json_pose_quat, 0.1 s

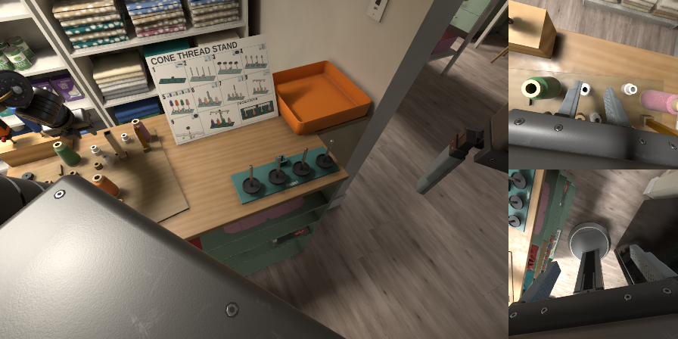R 362 -136 1269, 0 0 -100, 0 -100 0, 110. L 320 782 969, 30 36 -88, 78 -63 1, 36. Base. Head 29 54. Camera 113 36 1524, 51 29 -81, 49 -87 0
{"right": {"position": [0.362, -0.136, 1.269], "rotation": [0.001, -1.000, 0.000, 0.000], "gripper": 0.110}, "left": {"position": [0.320, 0.782, 0.969], "rotation": [0.101, -0.876, -0.417, -0.219], "gripper": 0.036}, "base": [0.000, 0.000, 0.000], "head": [0.511, 0.947]}

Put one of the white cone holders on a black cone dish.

{"right": {"rotation": [0.001, -1.000, 0.000, -0.001]}, "left": {"position": [0.314, 0.789, 0.945], "rotation": [0.103, -0.876, -0.417, -0.220]}, "base": [0.000, 0.000, -0.001]}
